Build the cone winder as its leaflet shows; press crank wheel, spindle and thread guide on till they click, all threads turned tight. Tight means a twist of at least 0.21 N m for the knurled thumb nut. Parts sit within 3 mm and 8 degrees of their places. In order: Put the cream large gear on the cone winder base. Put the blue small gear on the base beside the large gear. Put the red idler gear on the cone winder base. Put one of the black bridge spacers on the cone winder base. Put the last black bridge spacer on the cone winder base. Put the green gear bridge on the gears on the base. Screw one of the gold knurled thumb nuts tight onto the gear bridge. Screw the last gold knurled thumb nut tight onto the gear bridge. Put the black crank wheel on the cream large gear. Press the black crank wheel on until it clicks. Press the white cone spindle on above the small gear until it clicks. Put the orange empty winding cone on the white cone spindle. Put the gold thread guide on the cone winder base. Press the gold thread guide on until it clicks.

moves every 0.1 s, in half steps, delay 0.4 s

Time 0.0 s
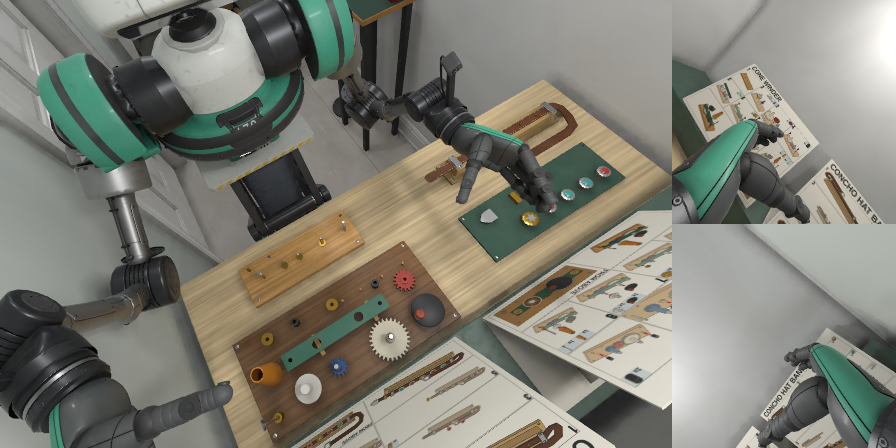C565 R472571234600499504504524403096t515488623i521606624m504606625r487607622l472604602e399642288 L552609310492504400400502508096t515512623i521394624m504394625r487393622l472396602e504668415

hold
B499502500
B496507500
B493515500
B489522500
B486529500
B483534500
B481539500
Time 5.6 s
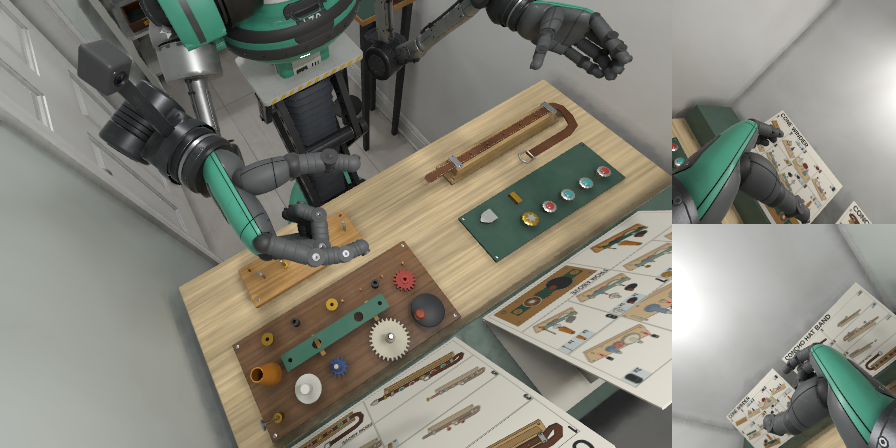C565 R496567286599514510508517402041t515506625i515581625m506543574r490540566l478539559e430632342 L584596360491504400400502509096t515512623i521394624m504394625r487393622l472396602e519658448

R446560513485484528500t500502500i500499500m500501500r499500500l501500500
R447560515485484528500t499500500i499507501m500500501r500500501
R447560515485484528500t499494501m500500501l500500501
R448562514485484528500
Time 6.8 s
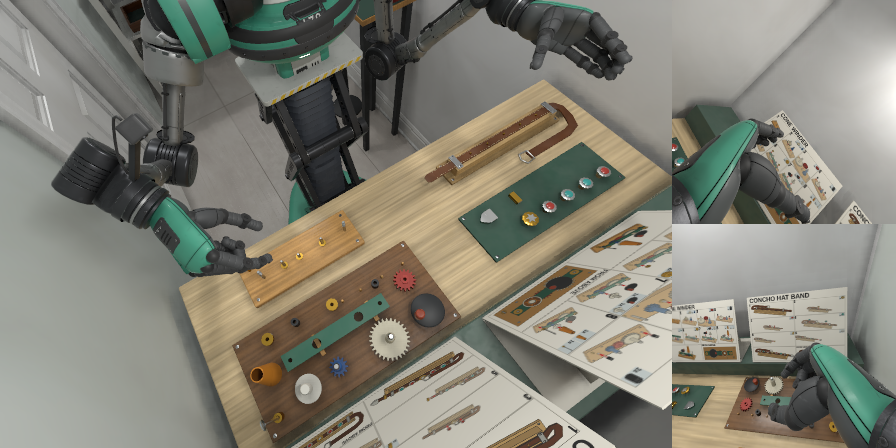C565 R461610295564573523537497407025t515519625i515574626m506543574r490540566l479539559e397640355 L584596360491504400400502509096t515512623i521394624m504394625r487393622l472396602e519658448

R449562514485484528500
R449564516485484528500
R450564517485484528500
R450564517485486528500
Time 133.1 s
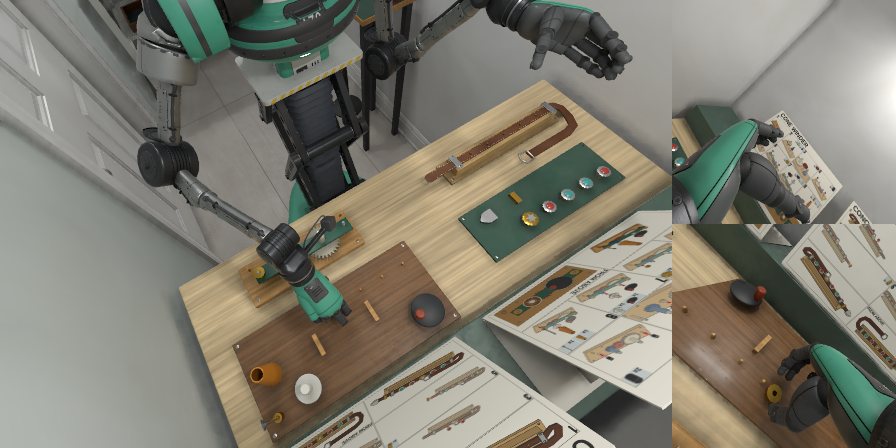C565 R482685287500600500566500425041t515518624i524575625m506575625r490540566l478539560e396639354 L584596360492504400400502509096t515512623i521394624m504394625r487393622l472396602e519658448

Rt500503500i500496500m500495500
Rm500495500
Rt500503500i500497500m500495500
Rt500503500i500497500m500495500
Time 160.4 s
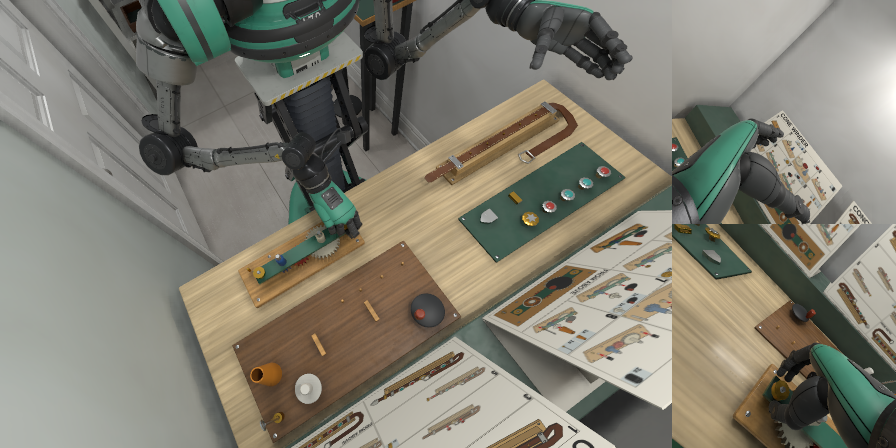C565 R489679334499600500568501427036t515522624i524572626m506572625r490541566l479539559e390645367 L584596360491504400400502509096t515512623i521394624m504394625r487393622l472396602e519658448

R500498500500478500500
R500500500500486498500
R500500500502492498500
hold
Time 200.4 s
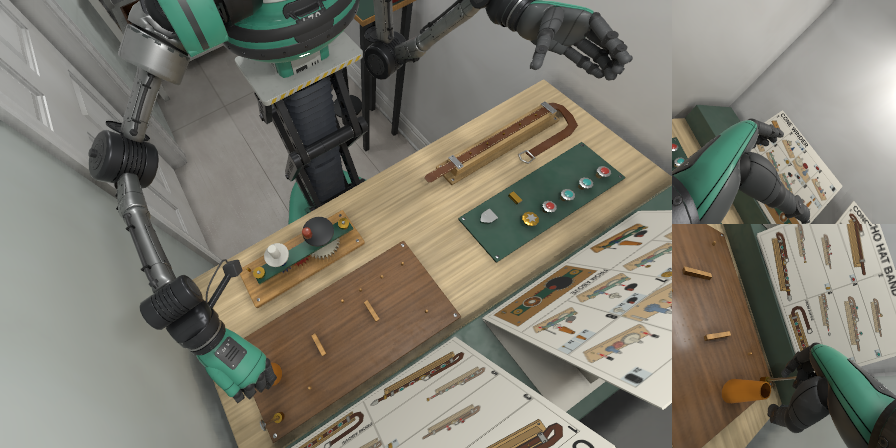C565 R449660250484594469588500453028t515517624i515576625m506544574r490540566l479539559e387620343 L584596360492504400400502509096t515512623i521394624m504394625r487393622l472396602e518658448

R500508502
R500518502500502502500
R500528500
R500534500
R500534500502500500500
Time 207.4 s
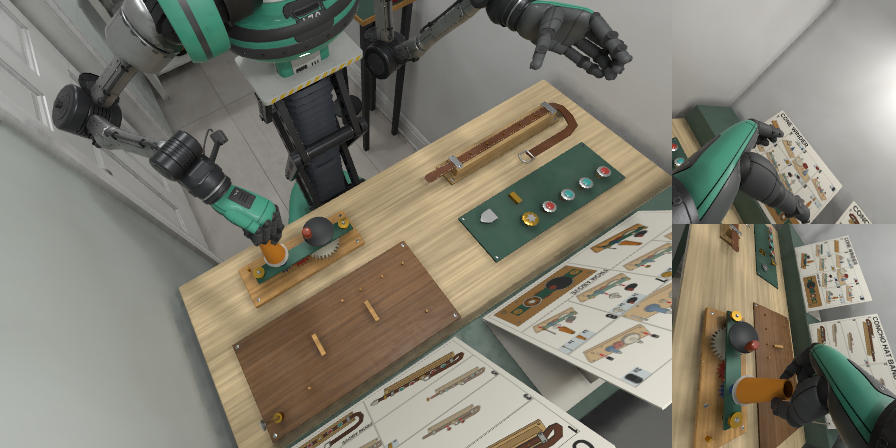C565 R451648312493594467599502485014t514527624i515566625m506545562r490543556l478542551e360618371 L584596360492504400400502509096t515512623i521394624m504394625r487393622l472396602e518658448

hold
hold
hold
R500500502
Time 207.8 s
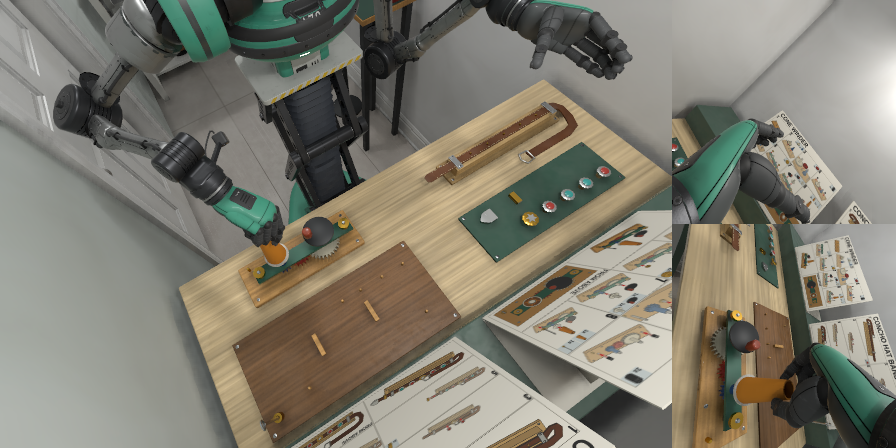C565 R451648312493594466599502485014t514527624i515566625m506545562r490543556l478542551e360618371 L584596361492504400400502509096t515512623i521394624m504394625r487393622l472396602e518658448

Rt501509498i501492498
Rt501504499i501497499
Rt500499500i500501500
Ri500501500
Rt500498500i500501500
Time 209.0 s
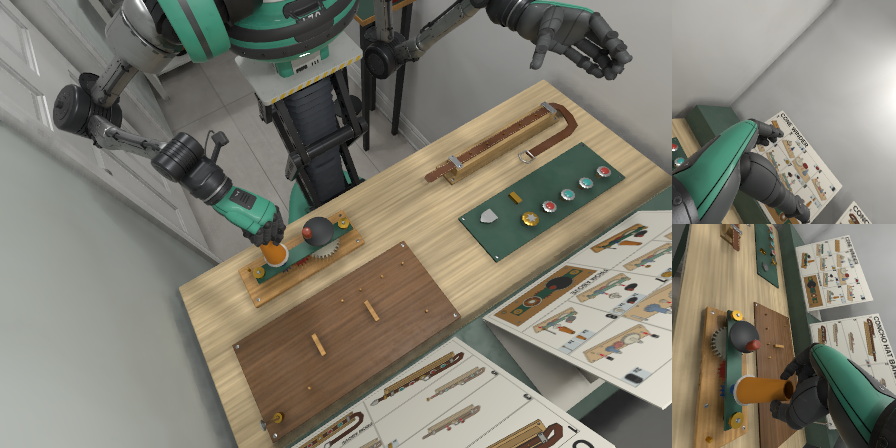C565 R451648312493594466599502485020t514523624i515570625m506545562r490543556l478542551e360618371 L584596360492504400400502509096t515512623i521394624m504394625r487393622l472396602e518658448

R500476500l501499503
R499462496500502500500l500500502
R498454489502506500500t500501500i500499500r500500501
R498454479504512499500
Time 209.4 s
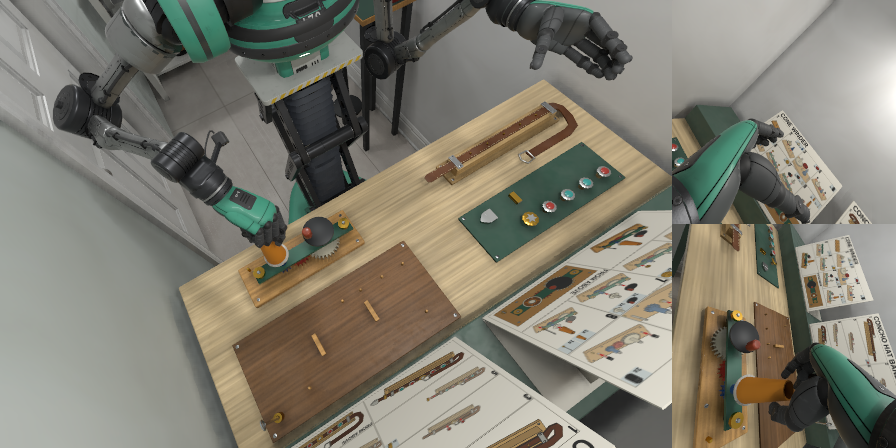C565 R451648312493594466599502485023t515520624i515574625m506543571r490541561l478540556e360618371 L584596360492504400400502509096t515512623i521394624m504394625r487393622l472396602e518658448

R498460469507520497500t501506500i501494500m500500499r500500499l500500499
R495476458511526496500t500502500i500497500m500500501r500500501l501500500
R495490450513530494500t500502500i500497500m500501500r500499500
R494498446511532494500t500499500i500501500m500500501r500500501l500500501
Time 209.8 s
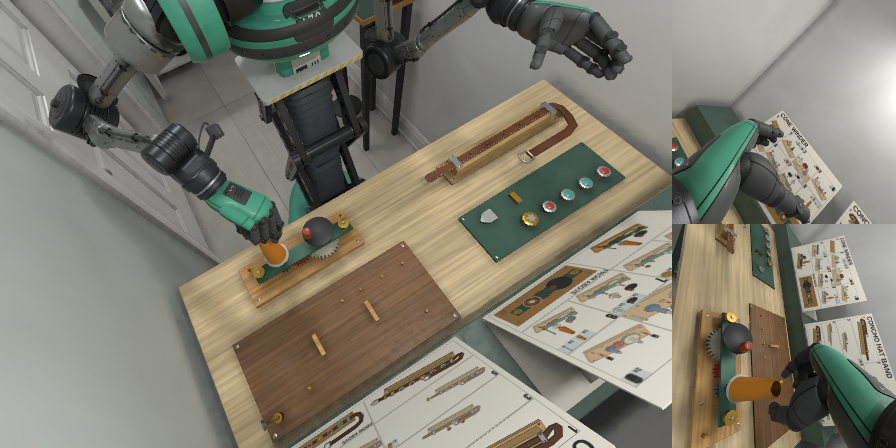C565 R450641311493594467599502483024t515520624i515574625m506543574r490540565l479539559e360616368 L584596360492504400400502509096t515512623i521394624m504394625r487393622l472396602e518658448

R492498446511534494500t500501500i500498500
R492498446511534494500t500499500i500501500
R492498446512534492500e507464473
R492500446510534492500
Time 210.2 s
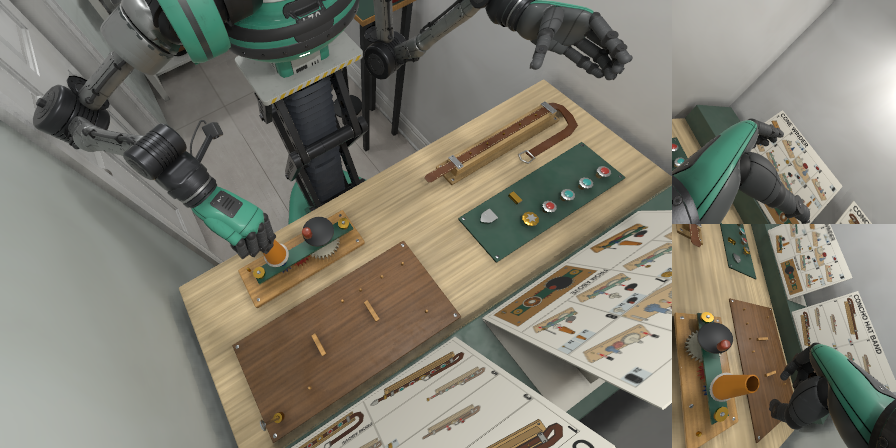C565 R450636303490597476594501466018t515523624i515570625m506543574r490540566l479539559e361610361 L584596360492504400400502509096t515512623i521394624m504394625r487393622l472396602e518658448

R492500446508534491500
R491498448508532489500
R491498448508532489500
R491500448508534489500
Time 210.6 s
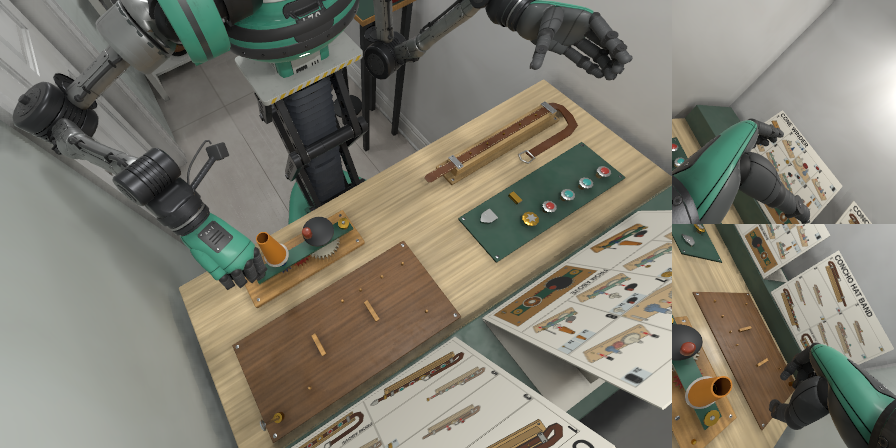C565 R448636292490599488583501444019t515523624i515571625m506543575r490540566l478539560e362603355 L584596360492504400400502509096t515512623i521394624m504394625r487393622l472396602e518658448

R491500448508534489500
R491500448506532489500
R491500450506532489500
R491500450505534487500
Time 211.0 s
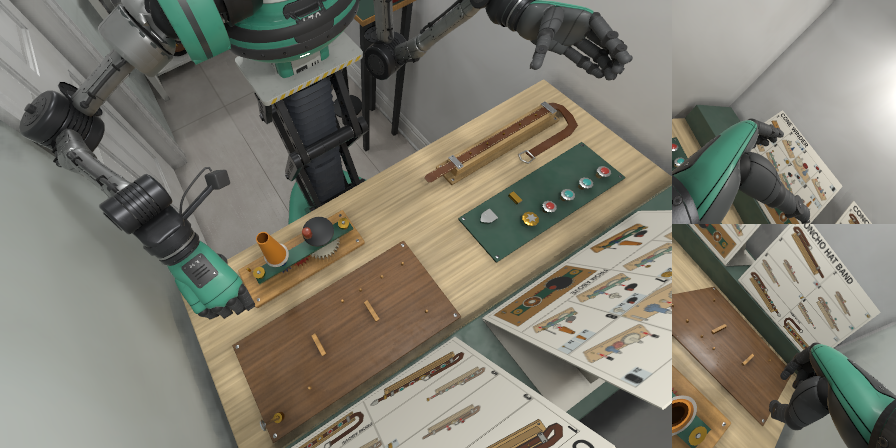C565 R446636281496600497567500426020t515523624i515571625m506543575r490540566l478539560e367606351 L584596360492504400400502509096t515512623i521394624m504394625r487393622l472396602e519658448

R491500450503534486500
R491498450502534488500
R491498450502534488500
R491500450503532486500
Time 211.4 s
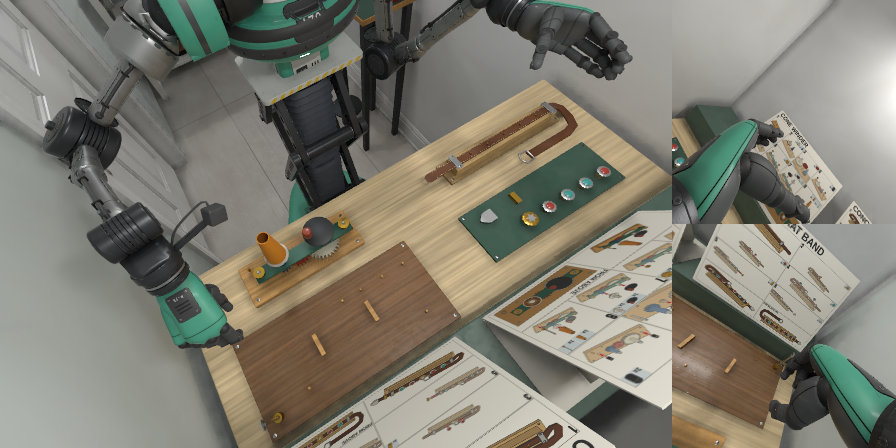C565 R445636270505600503547501412020t515523624i515571625m506543575r490540566l478539560e373611347 L584596360492504400400502509096t515512623i521394624m504394625r487393622l472396602e519658448

R491500450501532486500
R491500450499534486500
R491500450496534487500
R491500451496534487500
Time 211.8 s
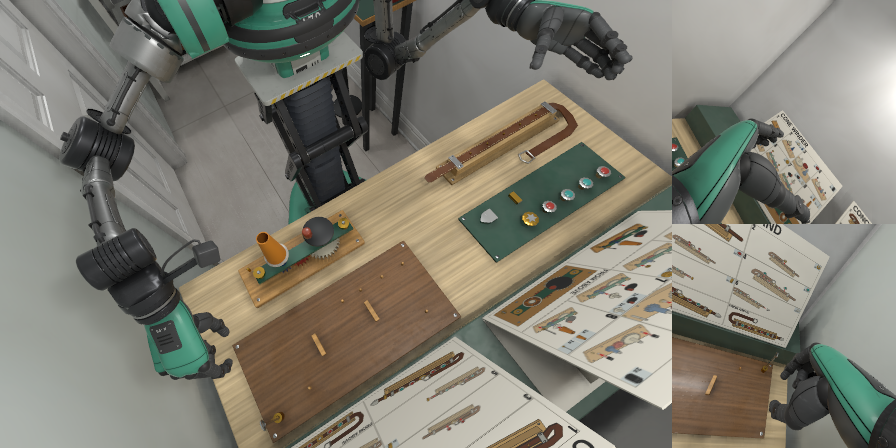C565 R444636259515599504523500403020t515523624i515571625m506543575r490540566l478539560e379614344 L584596360492504400400502509096t515512623i521394624m504394625r487393622l472396602e519658448

R492500454498534487500
R492506456498530487500
R493516458496528489500
R494532468496522491500
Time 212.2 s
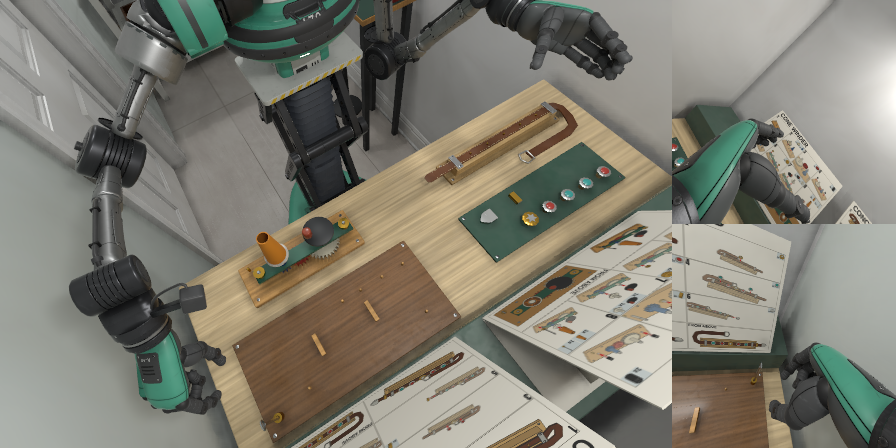C565 R442636248526596499499500400020t515523624i515571625m506543575r490540566l478539560e385616341 L584596360492504400400502509096t515512623i521394624m504394625r487393622l472396602e519658448

R496546479497516493500
R496558489
R499562496
R500552500500502500500
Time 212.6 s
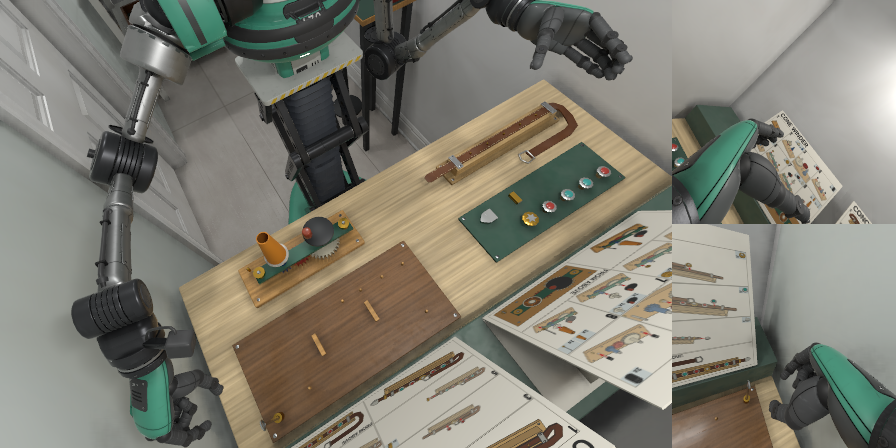C565 R441637238534594492477500403020t515523624i515571625m506543575r490540566l478539560e391617338 L584596360492504400400502509096t515512623i521394624m504394625r487393622l472396602e519658448

R500534500e497504506
R500516502
R500504502
hold
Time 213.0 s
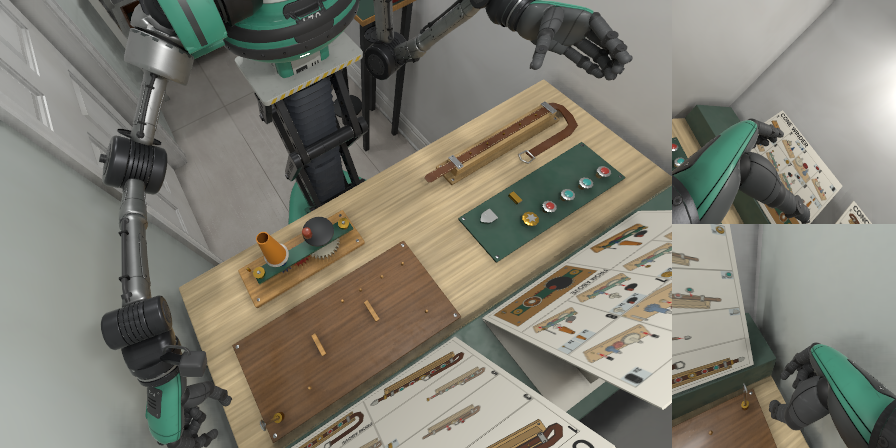C565 R440649234537592489470500405020t515523624i515571625m506543575r490540566l478539560e393621339 L584596360492504400400502509096t515512623i521394624m504394625r487393622l472396602e519658448

hold
R505508497
R511522496
R520542493498500500500
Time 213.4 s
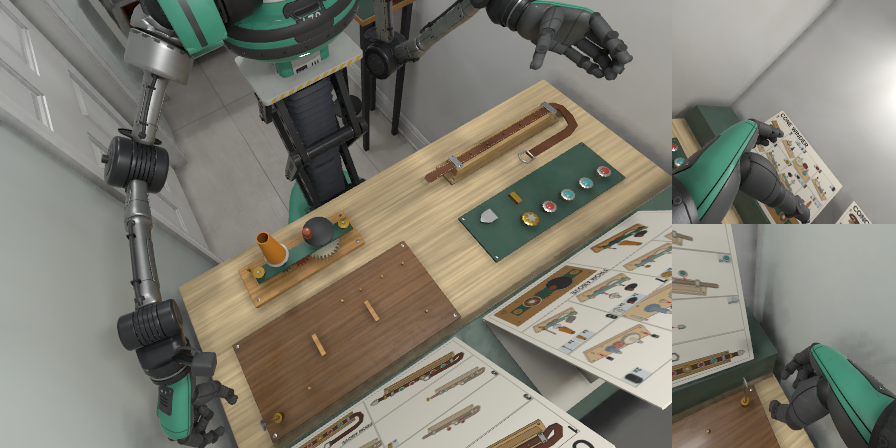C565 R440654234537592488469500405020t515523624i515571625m506543575r490540566l478539560e393622340 L584596360492504400400502509096t515512623i521394624m504394625r487393622l472396602e518658448

R524560490
R531576487
R535584488
R534582490
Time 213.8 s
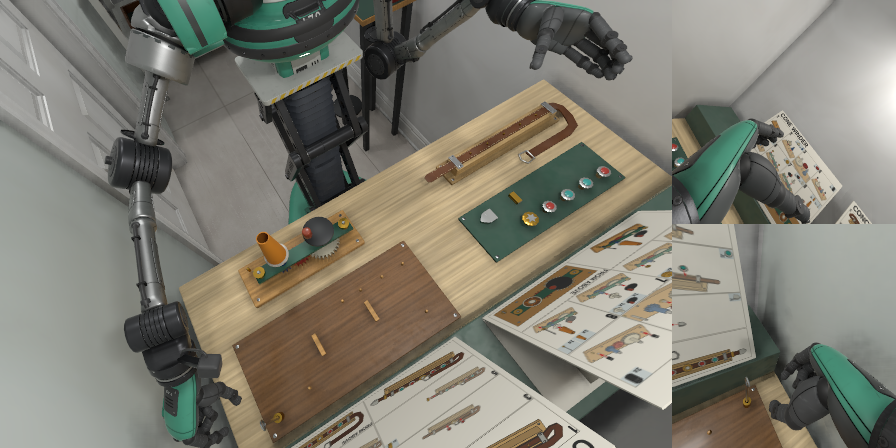C565 R442657234537592488469500405020t515523624i515571625m506543575r490540566l478539560e394622340 L584596360492504400400502509096t515512623i521394624m504394625r487393622l472396602e518658448

R528570491
R519550495
R513530498
R504514499
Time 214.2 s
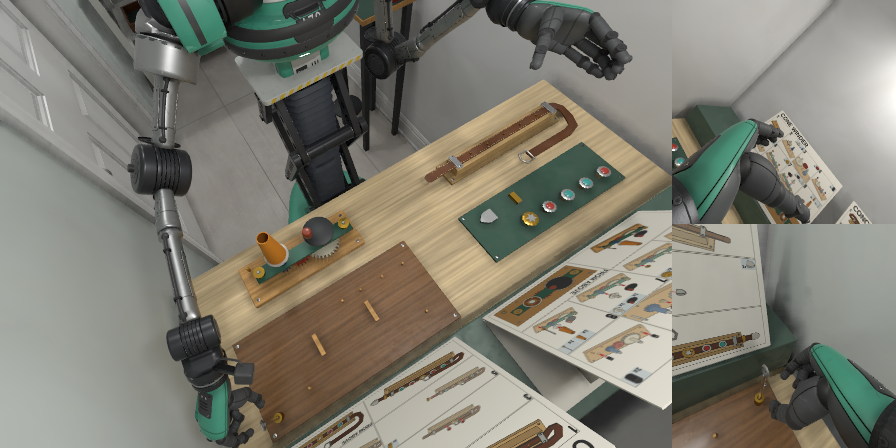C565 R449673231537592488469500405020t515523624i515571625m506543575r490540566l478539560e403626339 L584596360492504400400502509096t515512623i521394624m504394625r487393622l472396602e518658448

hold
hold
hold
hold
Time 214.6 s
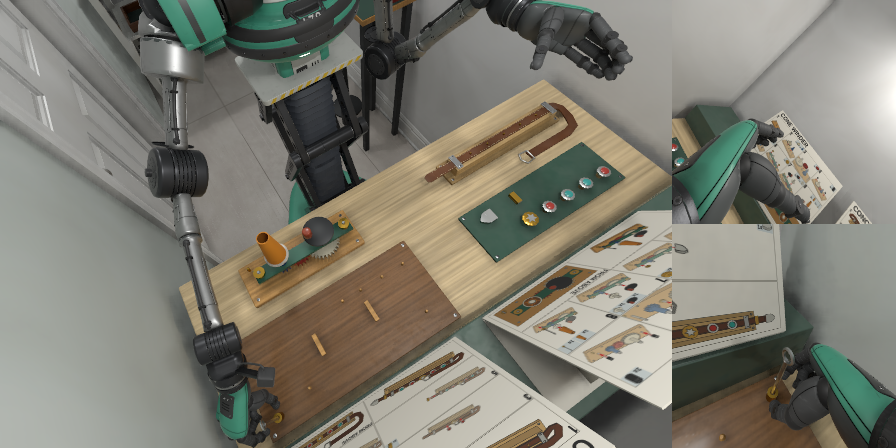C565 R453683230537592488469500405020t515523624i515571625m506543575r490540566l478539560e411627338 L584596360492504400400502509096t515512623i521394624m504394625r487393622l472396602e518658448

R502504498
R504510499500500498500
R508514499
R508516499
R508516499
R504512499t500502500i500498500
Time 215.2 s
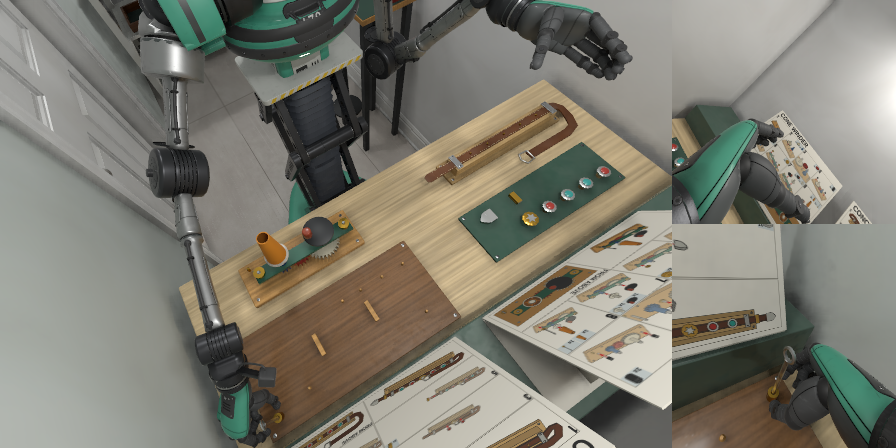C565 R453684230537592488469500405020t515523624i515571625m506543575r490540566l478539560e412627338 L584596360492504400400502509096t515512623i521394624m504394625r487393622l472396602e518658448

R502508498t500504500i500496500
R502504498
Rt500503500i500496500
Rt500503500i500496500
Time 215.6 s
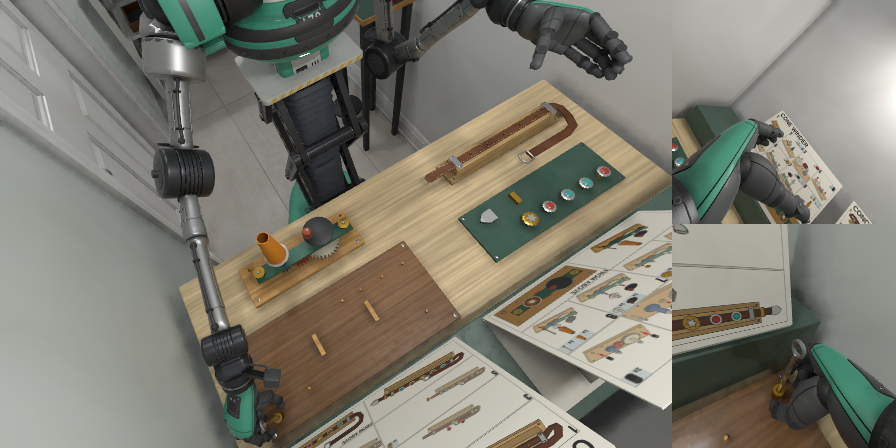C565 R455687230538592488469500405020t515523624i515571625m506543575r490540566l478539560e415626338 L584596360492504400400502509096t515512623i521394624m504394625r487393622l472396602e518658448

Ri500496500
Rt500503500i500496500
Rt500503500i500496500
Rt500503500i500496500
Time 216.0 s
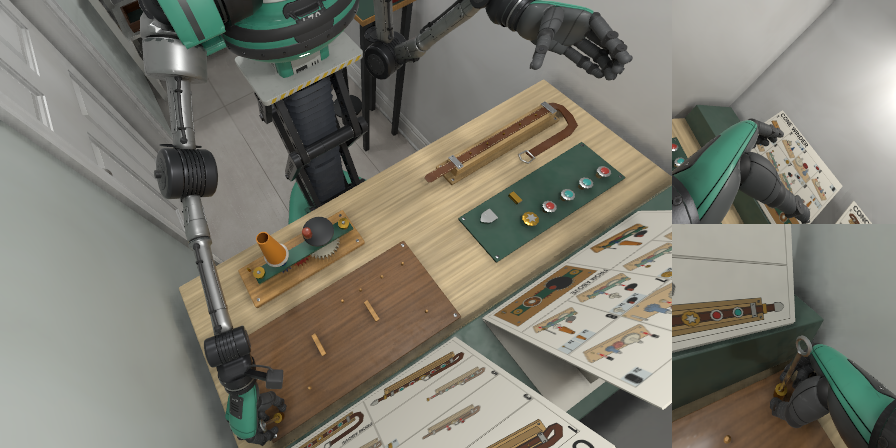C565 R455688229538592488469500405014t515526624i516567625m506543575r490540566l478539560e416626337 L584596360492504400400502509096t515512623i521394624m504394625r487393622l472396602e518658448

Rt499503500i500495500
Rt499499500i500495500
Rt500503499i500496498m500500499
Rt501511497i502490496m500500497r500500497l501500498
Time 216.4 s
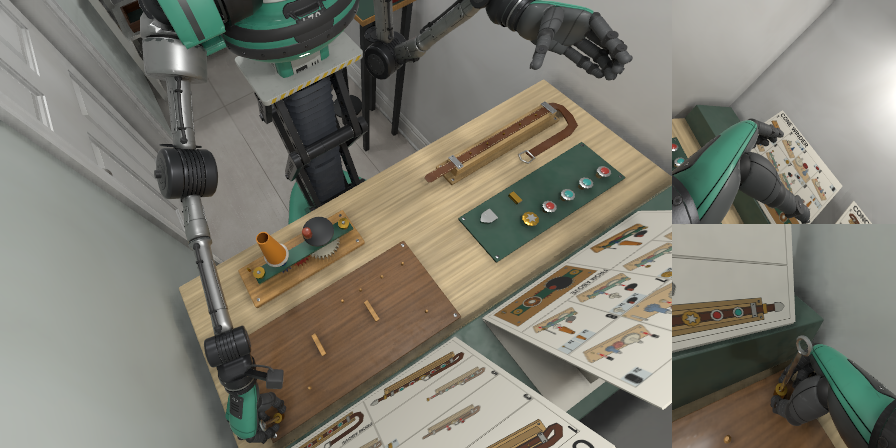C565 R455688229538592488469500405008t515529624i516562625m506543575r490540566l478539560e416626337 L584596360492504400400502509096t515512623i521394624m504394625r487393622l472396602e518658448

R500498502t502519494i503485494
R502486500t502521493i503483493m500500497r500500497l501500497
R500472500i503482493m500500497r500500497
R499454506m500500497r500500497l501500497
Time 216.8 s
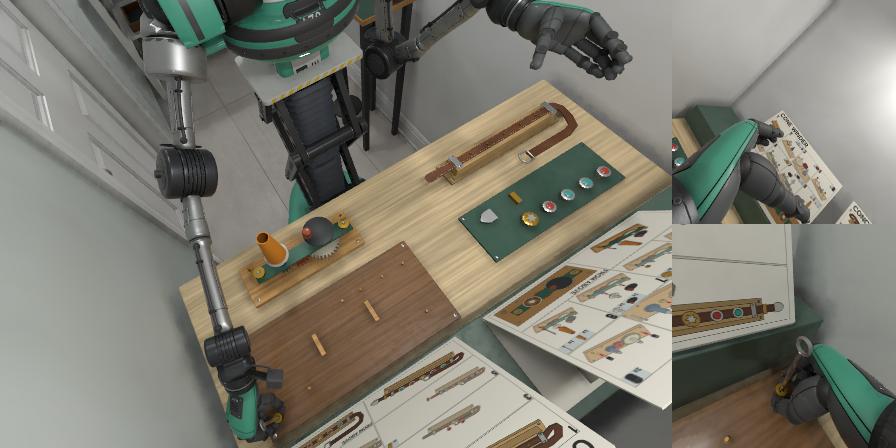C565 R455688229538592488469500405007t515529624i516559626m506543574r490540566l478539560e416626337 L584596360492504400400502509096t515512623i521394624m504394625r487393622l472396602e518658448

R495440515m500500497r500500497
R488436534t502513495i502488494m500500497r500500497l500500498
R482440554500498498500i501488495m500500497l500500498e417510529
R476456577t501495504i497506504m500500507r500500506l500500505
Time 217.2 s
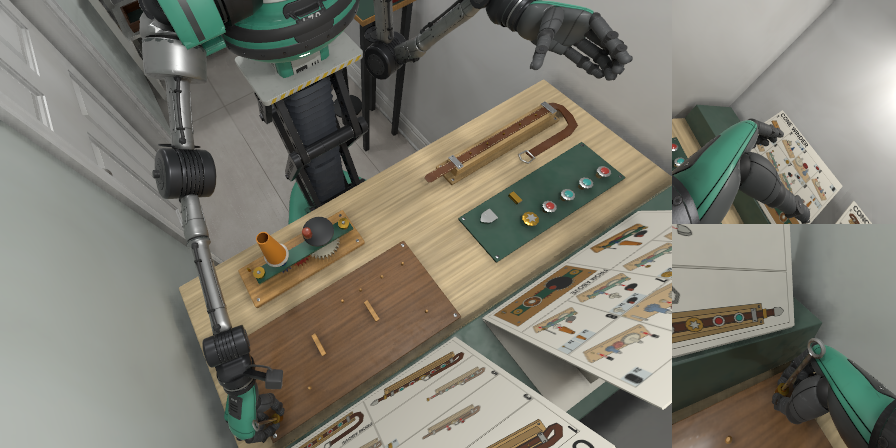C565 R455686229538592488469500405003t515533623i516558625m507543571r490540563l479539557e415626338 L584596360491504400400502509096t515512623i521394624m504394625r487393622l472396602e518658448

R471472592502496498500t501496502i494505502m500500507
R467486602t503506498i497495497m500500503r500501503l500500502
R466492606t501501501i498502500m500500502r500500502l500500501
R468498606502496498500t500498501i499501501
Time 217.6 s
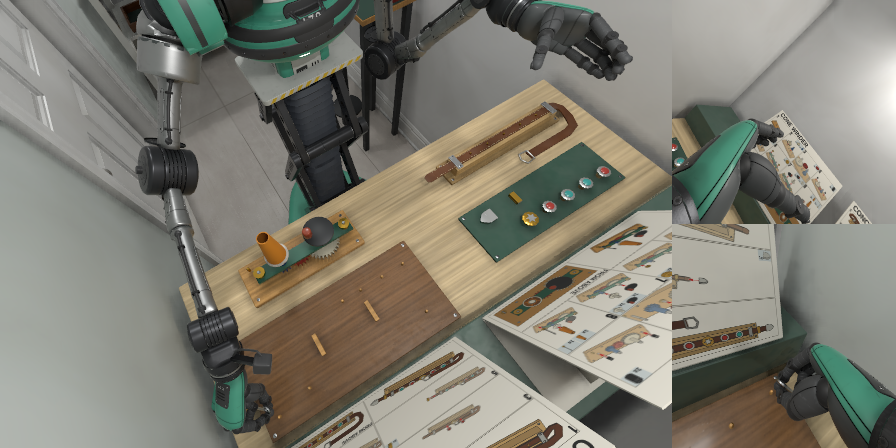C565 R453673236538592487469499405000t514543621i522548622m507544567r490540559l479539554e402629342 L584596360491504400400502509096t515512623i521394624m504394625r487393622l472396602e518658448

R468500606t501506498i501493498m500500499r500500499l500500499
R466500606502496500500t502517493i503482492m500500497r500500497l500500497
R466500606502496500500t503519492i504480491m500500497
R468502606502496498500m500500497r500500497l501501498
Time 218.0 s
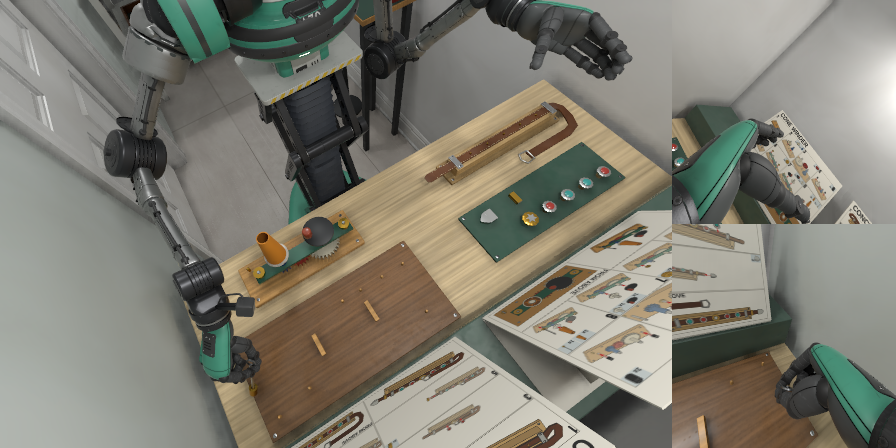C565 R445669257538592487470499405000t515541623i517551624m507543572r491540565l479539558e381629354 L584596360491504400400502509096t515512623i521394624m504394625r487393622l472396602e518658449

R469504604m500500497r500500497l501501498
R470514596502498500500m500500497l501501498
R472524584502498500500m500500497r499500497l500500498
R477536567m500500497l500500498e487500573
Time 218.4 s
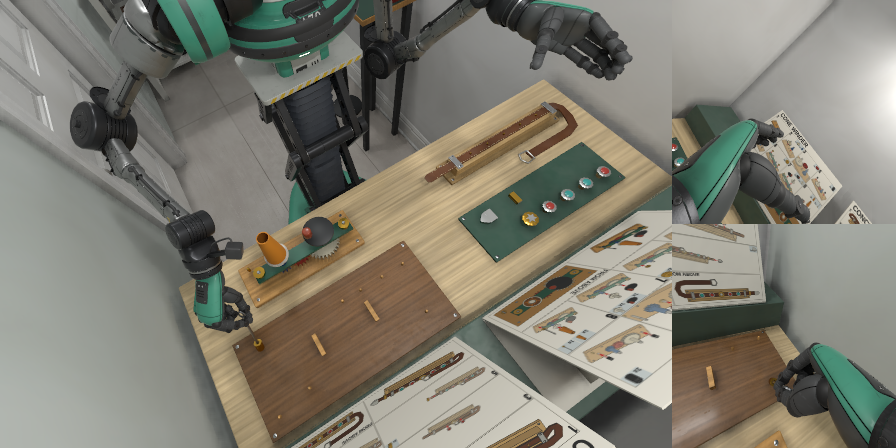C565 R438668279538592488472499404000t514544622i521548624m507543571r491540563l479539556e364623368 L584596360491504400400502509096t515512623i521394624m504394625r487393622l472396602e518658449

R482540552t508516494m500500497r500501497l500500498
R488536532502498500500t509515494m500500497r500501498l500501498
R492528519m500501498
R497516508t512516494r500501499
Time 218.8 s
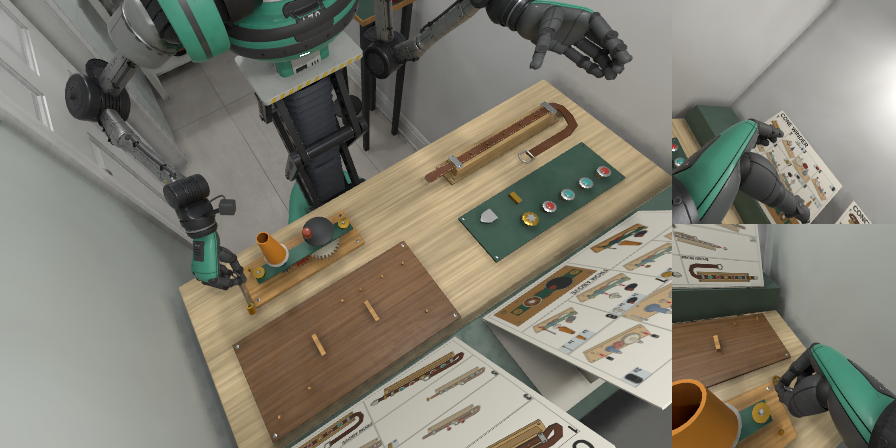C565 R431671299539592489473500404000t511544621i517547623m507544567r491540560l479540554e357622387 L584596361491504400400502509096t515512623i521394624m504394625r487393622l472396602e518658449

Rt512513495i502490495m500501499l500501499
Rt512506499i501497499r500501499
Rt512504500i500499500r499501499
Ri500497499r499502499
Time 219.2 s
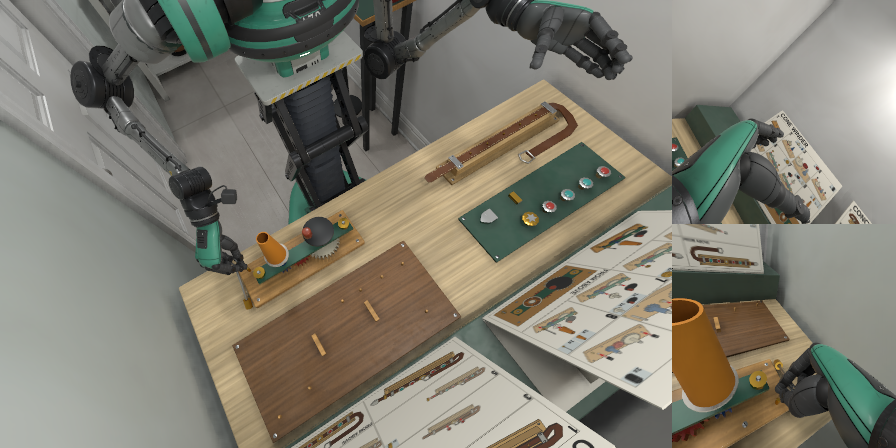C565 R428678307539592490474500403000t508545621i518546623m507544563r490541557l479541551e356623396 L584596361491504400400502509096t515512623i521394624m504394625r487393622l472396602e518658449

R505492493510504502500t506505499i500495498
R508486487520508504500
R509482483524510504500t506508498i501494497
R507482483524510502500t507506498i501495498
